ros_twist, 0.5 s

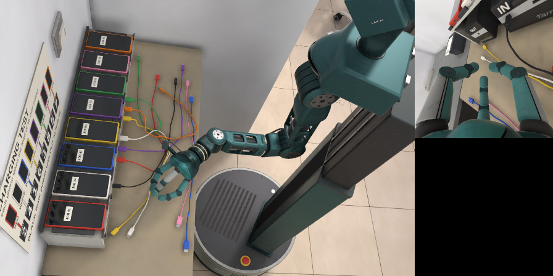R 348 330 85, 33 83 -45, -6 -46 -89, 23, tips 0 -20 153, 17 10 153, -18 10 153. Base. Camera 205 733 1228, 7 -49 -87, -89 -41 17

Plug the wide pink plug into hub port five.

twist: {linear: {x: -0.162, y: 0.020, z: -0.051}, angular: {x: -0.61, y: 0.19, z: 0.95}}
gripper: {position: 0.023}
thumb: {thumb_x: 0.000, thumb_y: 0.000, thumb_z: 0.000}
index: {index_x: 0.000, index_y: 0.000, index_z: 0.000}
middle: {middle_x: 0.000, middle_y: 0.000, middle_z: 0.000}
cmd_vel: {linear: {x: 0.000, y: 0.000}, angular: {z: 0.000}}
